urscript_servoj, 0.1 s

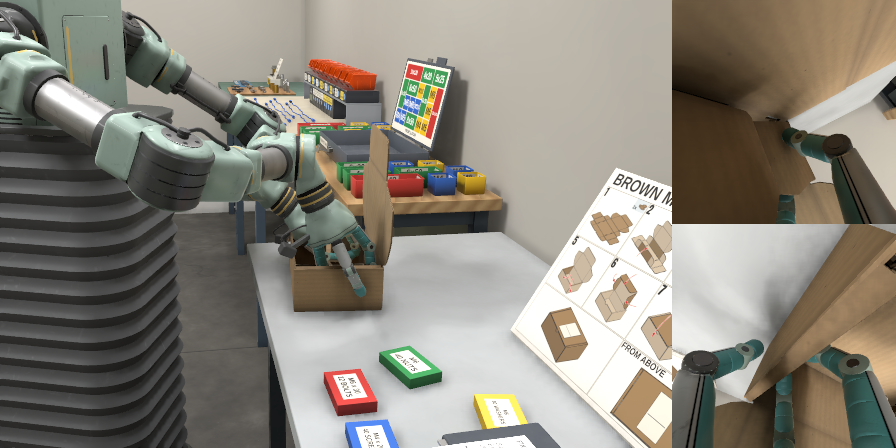R joints 67 20 -87 92 70 -91 0, 583 -47 46, 44 4 -89, -21 98 -6, 36, tips 0 -33 147, 21 14 147, -17 10 147. L joints 53 31 -91 111 37 -109 41, 544 149 28, 76 17 -63, -20 98 2, 0, tips 0 6 145, -1 -6 143, -9 -5 147. Torso joints 363. Base. Camera 703 -1127 478, -14 95 -29, 99 15 2
servoj([1.1636, 0.3471, -1.5143, 1.6095, 1.2177, -1.5917, 0.0087]) # right
rq_move(190) # right
set_thumb([0.000, -0.033, 0.147]) # right
set_index([0.021, 0.014, 0.147]) # right
set_middle([-0.017, 0.010, 0.147]) # right
servoj([0.9182, 0.5370, -1.5815, 1.9314, 0.6397, -1.9001, 0.7226]) # left
rq_move(255) # left
set_thumb([0.000, 0.006, 0.145]) # left
set_index([-0.001, -0.006, 0.143]) # left
set_middle([-0.009, -0.005, 0.147]) # left
set_torso([0.363])
set_base([0.000, 0.000, 0.0000])

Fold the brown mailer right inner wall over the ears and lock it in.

servoj([1.1025, 0.4155, -1.5149, 1.7170, 0.9641, -1.4861, 0.0481]) # right
rq_move(204) # right
set_thumb([0.000, -0.032, 0.147]) # right
set_index([0.016, 0.009, 0.147]) # right
set_middle([-0.012, 0.007, 0.147]) # right
servoj([0.8907, 0.5271, -1.6114, 1.9030, 0.5464, -1.8977, 0.7540]) # left
rq_move(197) # left
set_thumb([0.000, -0.018, 0.128]) # left
set_index([-0.024, 0.014, 0.119]) # left
set_middle([0.024, 0.014, 0.117]) # left
set_base([0.000, 0.000, -0.0004])
